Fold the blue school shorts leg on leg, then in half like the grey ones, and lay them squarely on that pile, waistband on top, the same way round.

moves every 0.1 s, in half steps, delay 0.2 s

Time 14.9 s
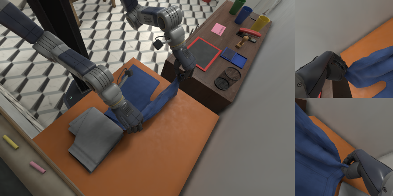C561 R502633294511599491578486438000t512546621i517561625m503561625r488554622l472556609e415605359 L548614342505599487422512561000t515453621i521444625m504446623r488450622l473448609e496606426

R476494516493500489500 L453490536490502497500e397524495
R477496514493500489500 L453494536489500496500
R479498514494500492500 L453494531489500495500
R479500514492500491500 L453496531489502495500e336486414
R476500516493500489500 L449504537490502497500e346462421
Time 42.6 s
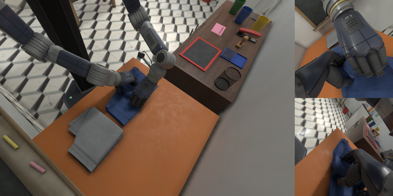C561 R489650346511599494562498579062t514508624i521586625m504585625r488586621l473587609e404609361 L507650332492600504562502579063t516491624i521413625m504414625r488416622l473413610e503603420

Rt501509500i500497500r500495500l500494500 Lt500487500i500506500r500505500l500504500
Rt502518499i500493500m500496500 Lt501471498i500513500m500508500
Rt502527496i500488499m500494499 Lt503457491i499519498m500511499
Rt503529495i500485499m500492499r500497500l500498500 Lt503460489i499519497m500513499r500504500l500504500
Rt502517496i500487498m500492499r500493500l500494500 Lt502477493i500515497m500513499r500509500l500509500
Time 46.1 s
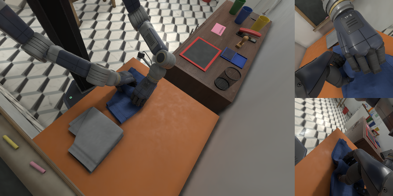C561 R489650346511599494562498579033t515523624i521570625m504572625r488569622l472571610e404609361 L507650332492600504562502578033t516476624i521428625m504428625r488430622l472429610e503604420

Rt503527489i500484495m500491498r500497500l501496500 Lt503472487i500516495m500510497r500503500l500503500
Rt502514495i500489497r500495500l500495500 Lt501485494i500512497m500508499r500505500l500505500
Rt502511496 Lt501488495i500511497
Rt502509497i499490498m500495499r500495499l500496500 Lt501490496r500505500l500504500
Rt502513495i499489497m500494499r500495499l500497500 Lt501486494i499513496m500508498r500505500l500504500
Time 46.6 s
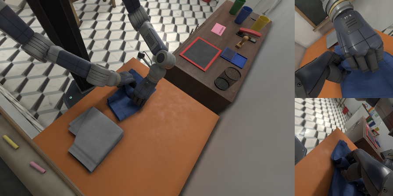C561 R490650346511599494562498579008t515541620i521562624m504565624r488565622l472566610e404609361 L507650332492600504562502578004t517455619i521436624m504435624r488434622l472433610e503604420

Rt502512496l500497500 Lt500488496i499512497
Rt504523490i500483494m501492498r500495499 Lt502479489i499517494m500509497
Rt504523489m501492497l500498500 Lt502477488i500518493m500510497r500503500
Rt505527485i499480492m501490496 Lt502476487i500520493m500511497l500501500
Rt504529484i498479491r500495499l500498500
Rm500489496 Lt502475486i499521492m501511496r500503499l500502500
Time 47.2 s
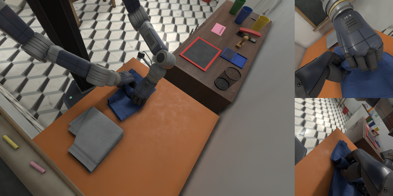C561 R490650346511599494562498579007t516541621i522562625m504563624r487562622l472561610e404609361 L507650332492600504562502578003t518455620i521437625m504437624r487439622l472438610e503604420

Rt505529484i501478491 Lm501512496r500504499l500502500
Lt502474485i498522491
Rm501489496
Rt504530483i497478491r501492497l501499500 Lm500512495l501501500
hold
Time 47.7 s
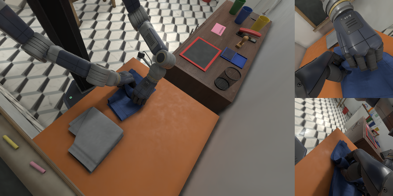C561 R490650346511599494562498579006t516541621i524561625m504562625r487561622l472559609e404609361 L507650332492600504562502578003t518455620i520437625m504439625r487441622l472440610e503604420

Rt504531483
Ri496478491m500489495l500499500
Lt503473485r500502500
hold
Ri497477490m500488495l500499500
Li501523491l500501500
R498502501 L502500501
R498496499t506532483 L502496501
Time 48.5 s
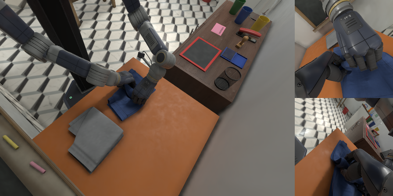C561 R489650346511599494562498579005t514541621i515561625m503560624r487558621l473557610e404609361 L507650332492600504562502578002t517454620i519436625m503439625r487442622l473441610e503604420

R498492499 L500494500m501512495
R498486501i504476491e504498507 L498488501
R498482501t506532482l500499500 L498482501i501524491
R498480501i504475490 L498480501t503473484m501512495r500502500
R496478501t506533482m502489496 L498478499
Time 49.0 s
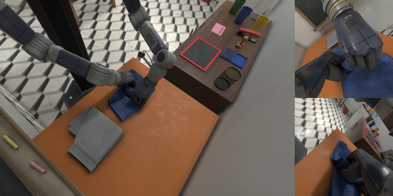C561 R489648346511599494561498579005t514541622i516561625m503560625r487557621l473557610e405609362 L507648333492600504562502578002t518454620i520436625m503439625r487443622l473442610e503603420

R498476501 L498476499t501472484m501512495l500501500
R498474501i502474489m501488495l500499500 L498474501
R498470499t505533481i501474489 L498470501i496524490
R498468499t505534481 L498468501t501471483m501512494r500502499
R498466499l500499500 L498468499i497525490l500501500
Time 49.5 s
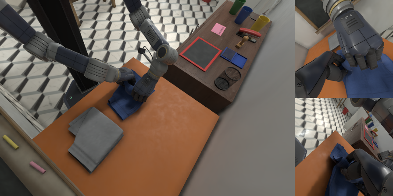C561 R489642346511599494562498579005t515541622i518561626m504560625r487557621l472556610e406608362 L507642333492600504562502578002t520455621i524436626m504440625r487444622l473443610e505603420

R498466501i499474489 L498466499t502472483
R498464501m501487494 L498464499m501512495
R498462499t504534480 L498462499
R498462499i500473488 L498462499e520486498
R498462499499500502500 L499462498
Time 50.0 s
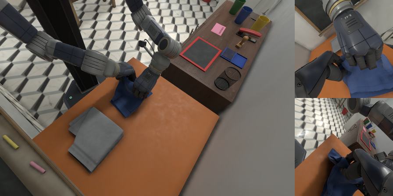C561 R489633346511599494562498579004t516541623i520561626m504559625r487556621l472554610e409607362 L507633332492600504562502578001t519454621i518436626m504441625r487445621l473444610e508601419

R498462499 L499462498t502471483i502526490
R496462499498500501500 L499462498
R497464497e522490505 L497464497m501512494
R495466494e524490505 L495466494m501513494l500501500
R494468492 L494468492r501501500
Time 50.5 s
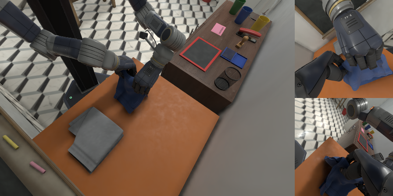C561 R489623346510599493561500579004t516541623i519561626m504559625r487556621l472554610e414605363 L507623332492600504562502578001t520454621i522436626m504441626r487446621l473444610e513597418

R491470489499502502500t505535480 L491470489
R491470489 L489472488
R489474488498500499500 L489474488r500501500
R489478488l500499500 L491476489
R489478488 L489478488
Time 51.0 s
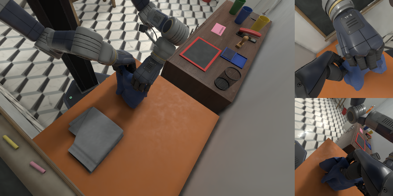C561 R488615343509599492562501578004t516541623i519561626m504559625r487555621l472554610e419603362 L506615329492600504562502578001t520455621i522436626m504441626r488446622l473445610e516595414

R491480489499500502500 L491482489
R493484489 L493484489
R494488492 L494486492
R493490496 L494490494
R494492498 L495494496
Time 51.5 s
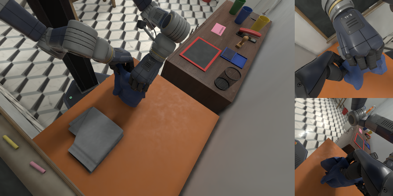C561 R486610340508599491562502579004t516541623i519561626m504559625r487555621l472553610e422601361 L504610326492600504562502578001t520455621i522436626m504441626r488446622l473445610e519592410

R496496499 L496496499
hold
hold
hold
hold
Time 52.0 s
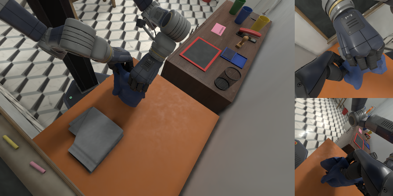C561 R486609339508599491562502579004t516541623i519561626m504559625r487555621l472553610e422601360 L504609325492600504562502578001t520455621i522436626m504441626r488446622l473445610e519592410

R496498501 L496498501
R494498500
hold
hold
hold
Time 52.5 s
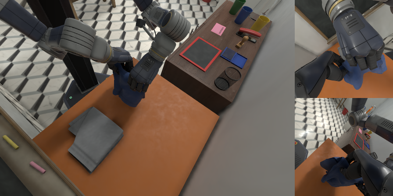C561 R485609339508599491562502579004t516541623i519561626m504559625r487555621l472553610e422601360 L503609325492600504562502578001t520455621i522436626m504441626r488446622l473445610e519592410

hold
hold
hold
hold
hold
hold
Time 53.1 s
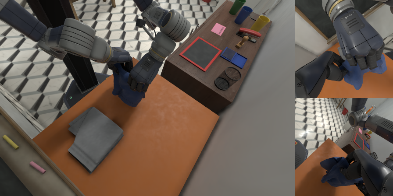C561 R485609339508599491562502579004t516541623i519561626m504559625r487555621l472553610e422601360 L503609325492600504562502578001t520455621i522436626m504441626r488446622l473445610e519592410

hold
hold
hold
R496498499 L496498499
R494498498 L495498496
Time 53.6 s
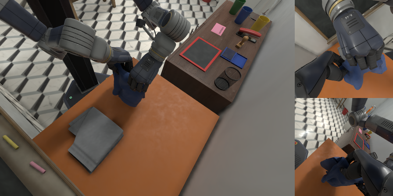C561 R485609339508599491562502579004t516541623i519561626m504559625r487555621l472553610e422601360 L503609325492600504562502578001t520455621i522436626m504441626r488446622l473445610e519592410

R494498494498500499500 L492498493498500499500
R490498491 L490498491
R487496488498500501500 L487498488498500501500
R484496485 L486496483
R483496480497500503500e499502483 L483496480497500503500
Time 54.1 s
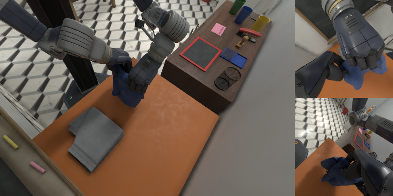C561 R484609337508599491562502579004t516541623i519561626m504559625r487555621l472553610e422601359 L502609323492600503562502578001t520455621i522436626m504441626r488446622l473445610e519592408

R482496476495502503500e487508460 L482496478
R480496475495502503500e475514440 L479496475495500503500
R477496472497500503500e470512434 L477496472495498503500
R474496469497500503500e470508434 L474496469494500505500
R472496468495500503500e469506436 L475496467494500505500
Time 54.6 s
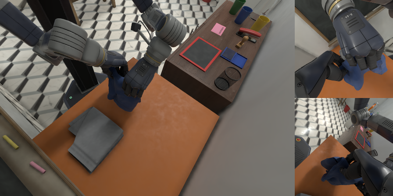C561 R480608331505599487562507578004t516541623i519561626m504559625r487555621l472553610e418604348 L498608317489599500562507578001t520454621i522436626m504441626r488446622l473445610e518591404

R473498466494500505500e471502439 L473496465494500505500
R471498464494500505500e470496441 L471496464493500504500
R471498460494500505500e469494444 L470498461493500504500
R469498459493500504500e470494447 L468498461493500504500
R467498458492500506500e470492449 L469498459493500504500
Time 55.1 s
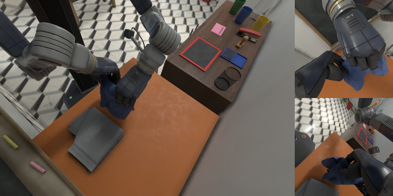C561 R473608321502598482561513578004t516541623i519561626m504559625r487555620l472553610e409604332 L491608307485599495561513578001t520454621i522436626m504441626r488446622l473445610e517591398

R467498458494500506500e469488451 L469498457492498506500
R467498456494502506500e470488455 L467500456492498506500
R467500456492502506500e469488459 L467500458492500506500
R467500456491500508500e470486461 L467500458492500506500
R467500456491500508500e471486464 L467500456489500507500
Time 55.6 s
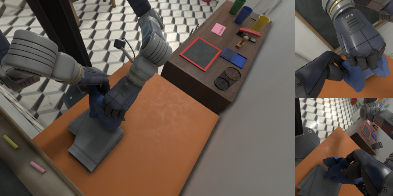C561 R464608309496597476561521577004t516541623i519561626m504559625r487555620l472553610e400602320 L482608295480597489560521577001t520454621i522436626m504441626r488446622l473445610e515590390

R467500458492500506500e472488468 L467500456489500507500
R469500459492500506500e473488473 L469500459492500506500
R469500459492500506500e475488478 L468500461493500504500
R470502461493500504500e477490480 L470502461493500504500
R471502464494500505500e478492483 L471504464494498505500
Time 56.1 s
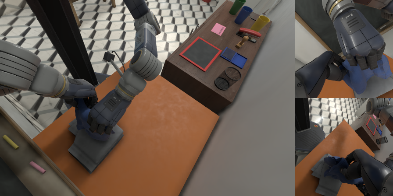C561 R455608295490594468559531575004t516540623i519561626m504558625r487555620l472553610e393598312 L473608281474595481559531574001t520454621i522436626m504441626r488446622l473445610e511589382

R473502466494500505500e477488480 L473504465494498505500
R475504467494500505500e471486479 L475502467494500505500
R476506470494500505500e469484478 L476504470494500505500
R477504472495500503500e469482478 L477504472495500503500i498527489
R479504475495500503500e470482480 L480506477495500503500
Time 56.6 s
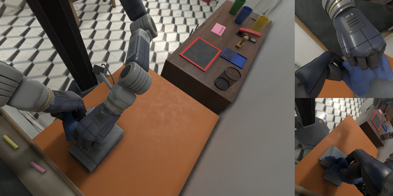C561 R447610285487592464557537573004t516540623i519561626m504558625r487555620l472553610e385595306 L465609271470592477557537573001t520454621i522436626m504441626r488446622l473445610e507587375

R482504478e476486484 L482504478495500503500
R483504480497502503500e481488488 L483504480495498503500
R484502485e483488488 L486502483
R487502488498500501500e484488491 L490502486498500501500
R491500489496500501500e486490491 L491500489498500501500
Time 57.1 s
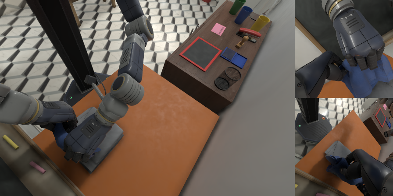C561 R443611278484591461557541572004t516540623i519560626m504558625r487555620l472553610e379591303 L460611265468591473556541572000t519454621i515437626m504442626r488446622l473445610e503586371

R494500494e488490490 L492500493
R495500496e488490490 L495500496
Re492490491
R498498501 L500498500
hold
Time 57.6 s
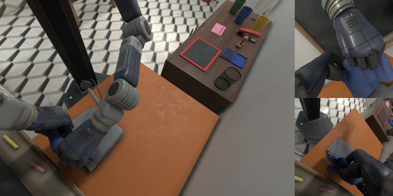C561 R441612276484590460556542571004t516540623i519560626m504558625r487555620l472553610e375589300 L458612262468591473556542571000t519454621i516437626m504442626r488446622l473445610e501585369

hold
hold
hold
L501498504499500502500
hold
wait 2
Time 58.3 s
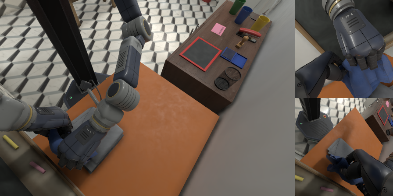C561 R440612275484590460556542571004t516540623i519560626m504558625r487555620l472553610e375589300 L458612262467590472556542571000t519454621i516437626m504442626r488446622l473445610e501585369

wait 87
R501496502 L499496502
R501486502e501484496 L499486502e501484498
R499472502e501468498 L501470502e501468498
R499460504e500458500 L501460502e501458498
R499460504e502460499 L501462504e499460498
R499472504e502472499 L501472504e499470498
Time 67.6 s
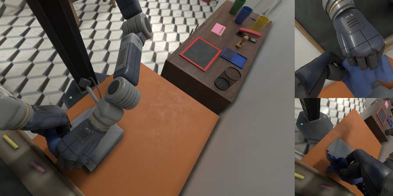C561 R441605275484590460556542571004t516540623i519560626m504558625r487555620l472553610e375583300 L458605261467590472556542571000t519454621i516437626m504442626r488446622l473445610e501579369

hold
R501498502
L499498502
hold
R499496504
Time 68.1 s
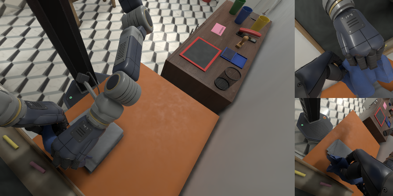C561 R441603275484590460556542571004t516540623i519560626m504558625r487555620l472553610e375580300 L458603262467590473556542571000t519454621i516437626m504442626r488446622l473445610e501576369

hold
hold
hold
hold
hold
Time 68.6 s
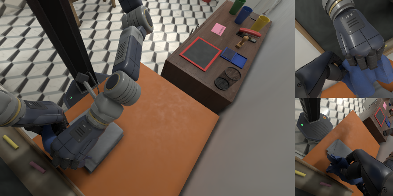C561 R441603275484590460556542571004t516540623i519560626m504558625r487555620l472553610e375580300 L458603262467590472556542571000t519454621i516437626m504442626r488446622l473445610e501576369

hold
hold
hold
hold
hold
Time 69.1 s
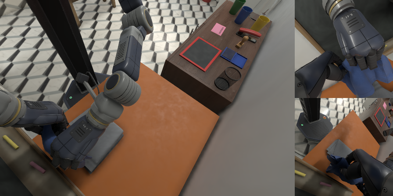C561 R441603275484590460556542571004t516540623i519560626m504558625r487555620l472553610e375580300 L458603262467590472556542571000t519454621i516437626m504442626r488446622l473445610e501576369

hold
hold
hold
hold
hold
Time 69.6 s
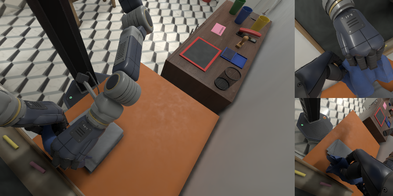C561 R441603275484590460556542571004t516540623i519560626m504558625r487555620l472553610e375580300 L458603262467590473556542571000t519454621i516437626m504442626r488446622l473445610e501576369

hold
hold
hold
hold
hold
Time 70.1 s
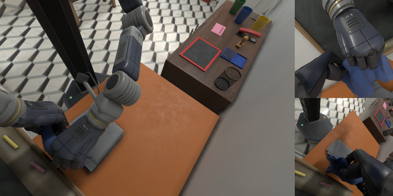C561 R441603275484590460556542571004t516540623i519560626m504558625r487555620l472553610e375580300 L458603262467590472556542571000t519454621i516437626m504442626r488446622l473445610e501576369

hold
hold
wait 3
R501498502499500502500 L501498502498500499500
R501498502498500501500e497488491 L501498502498500501500
R499500502495500503500e491486489 L501500502495498503500
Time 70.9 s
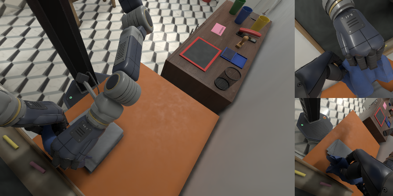C561 R441603275484590460556542571004t516540623i519560626m504558625r487555620l472553610e375580300 L458603262467590472556542571000t519454621i516437626m504442626r488446622l473445610e501576369

R496500499494500505500e491484489 L499502502494498505500
R492502493494500505500e497488491 L495504496492500506500
R490504491493500504500 L492508493491500508500
R489506488492500506500 L492510493489500507500
R490508486492500506500 L494510492489500509500
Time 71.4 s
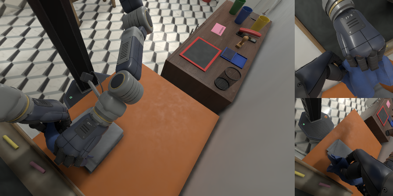C561 R442604277481588457554546570004t516540623i519560626m504558625r487555620l472553610e374578299 L459603262463587467554549569000t519454621i516437626m504442626r488446622l473445610e500579371

R491510487490502505500 L494512492489500509500
R491510487489502507500 L494514492489500509500
R493512489489500507500 L494516492489500509500
R493512489489500507500 L496518493488500511500
R495514488492500506500i501474489 L498520493488500511500
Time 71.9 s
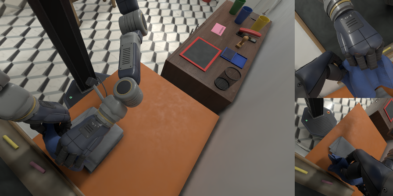C561 R440606275476583450552554566004t516540623i519560626m504558625r488555620l472553610e374577298 L458605261456579458550561562000t519453621i516437626m504442626r488446622l473445610e495583372

R497514489492498506500 L499518491489498509500
R497516491492498506500 L499518491489498507500
R497514491494500505500t504537479m500488495 L497518491492500506500
R496514493497500503500 L499514491494500505500
R495512494495500503500l500499500 L498510493494500505500
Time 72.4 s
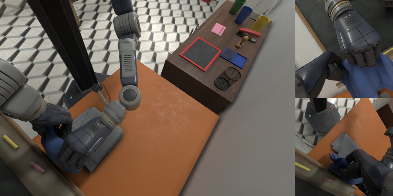C561 R440609274472578444549562562004t517539623i520559626m504558625r488555620l472553610e374578298 L458609260450570449544571555000t519453621i516436626m504442626r488446622l473445610e490585373

Rt504538478i500474488 L495508496
R494504498 L494504498498500501500
hold
hold
hold
